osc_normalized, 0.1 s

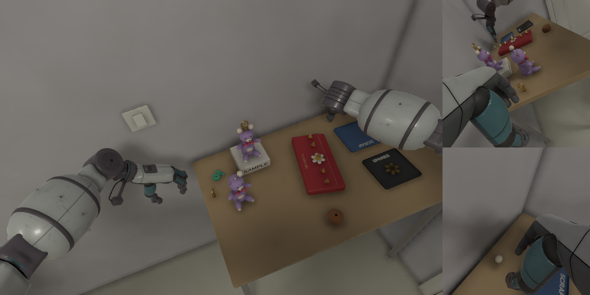R 942 17 69, 22 17 -96, 62 -79 0, 24, tips 21 27 153, 22 89 155, 9 54 93. L 531 589 112, 0 0 -100, -57 82 0, 61, tips 21 -17 153, 30 -98 155, 6 -99 154. Base. Camera 128 224 872, 61 22 -76, 15 -98 -16

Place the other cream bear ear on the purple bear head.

[0.008, -0.014, -0.004, -0.001, -0.005, -0.017, 0.59, 0.000, 0.000, 0.000, 0.000, 0.000, 0.000, 0.000, 0.000, 0.000, 0.000, 0.000, 0.000, 0.000, 0.000, 0.000, -0.04, 0.000, 0.000, 0.000, 0.000, 0.000, 0.000, 0.000, 0.000, 0.000, 0.000, 0.000, 0.000]
